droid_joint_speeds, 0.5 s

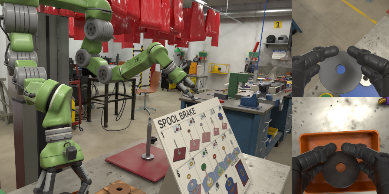R joints 17 5 57 34 154 90 -119, 632 -358 899, 33 -8 -94, -25 -97 0, 6, tips 18 -13 143, 18 9 142, -18 37 147, -18 -36 146. L joints 4 -28 82 66 122 100 -86, 571 347 1082, 51 49 -70, 69 -72 0, 12, tips 18 18 143, 18 -10 141, -18 -41 147, -18 42 146. Torso joints 773. Base. Camera 1067 -647 1254, -60 78 -18, 78 62 5

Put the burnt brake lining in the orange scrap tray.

[0.00, 0.02, -0.06, -0.01, 0.03, -0.07, 0.04, 0.52, 0.000, -0.059, 0.007, 0.000, 0.069, 0.009, 0.000, 0.050, 0.008, 0.000, -0.050, 0.008, 0.00, 0.00, 0.00, 0.00, 0.00, 0.00, 0.00, 0.91, 0.000, 0.000, 0.000, 0.000, 0.000, 0.000, 0.000, 0.000, 0.000, 0.000, 0.000, 0.000, 0.000, 0.000, 0.000, 0.000]
